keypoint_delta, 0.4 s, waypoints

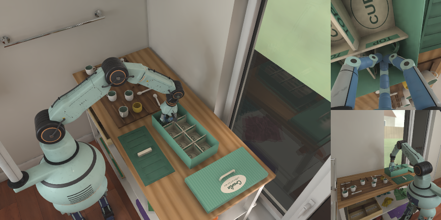R -11 1207 1040, -24 97 5, -95 -25 17, 1, tips 0 -16 145, 5 -2 146, -5 -2 145. Base. Camera 1274, 0 73 68, 100 0 0

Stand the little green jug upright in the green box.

R500500500509502498491497502t500490498i502506500m498506501
